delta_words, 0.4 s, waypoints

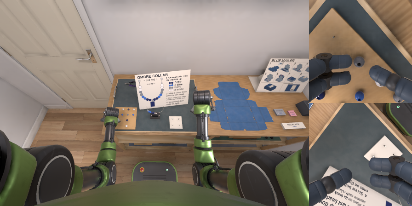R 278 741 378, 0 100 -1, -68 0 -74, 20, tips 0 -19 129, 12 18 131, -12 18 131. L -311 930 387, 0 100 0, -65 0 76, 21, tips 0 19 129, 12 -18 130, -12 -18 130. Base. Camera 1769, 0 87 50, 100 0 0

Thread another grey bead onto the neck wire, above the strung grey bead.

R right 0 open 1t500500500i500500500m500500500 L down 22 away 1 tipaway 0 close 1t500500500i500500500m500500500 B500500500
